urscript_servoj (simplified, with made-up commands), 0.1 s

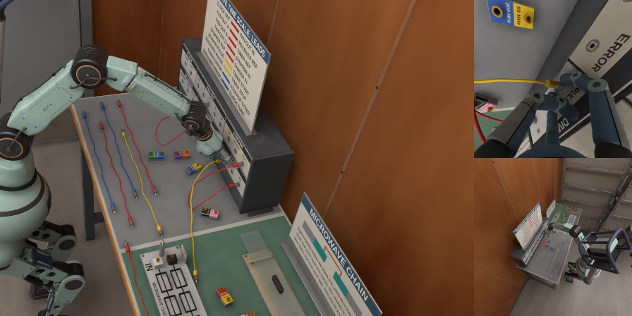R joints 19 25 86 22 34 -35, 617 -164 103, 47 2 -88, 88 2 47, 33, tips 0 28 103, 20 10 145, -21 10 145. Torso joints 218. Base. Camera -18 -1400 1418, 36 64 -68, 92 -36 16
servoj([0.3232, 0.4370, 1.5024, 0.3862, 0.6014, -0.6052])
rq_move(195)
set_thumb([0.000, 0.028, 0.103])
set_index([0.020, 0.010, 0.145])
set_middle([-0.021, 0.010, 0.145])
set_torso([0.218])
set_base([0.000, 0.000, 0.0000])

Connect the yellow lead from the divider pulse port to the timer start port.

rq_move(199)
set_thumb([0.000, 0.028, 0.101])
set_index([0.018, 0.010, 0.147])
set_middle([-0.019, 0.010, 0.146])
